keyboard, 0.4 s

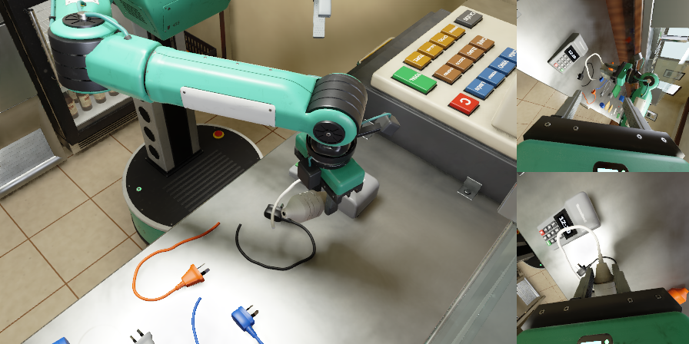R 108 585 455, 4 99 9, 51 6 -86, 35. L 110 412 710, -4 58 -81, -3 -81 -58, 78. Camera 712, 0 75 66, 100 0 0

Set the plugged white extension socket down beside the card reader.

R> d17 f24 w6 i5 q35 l5 x10 L> r1
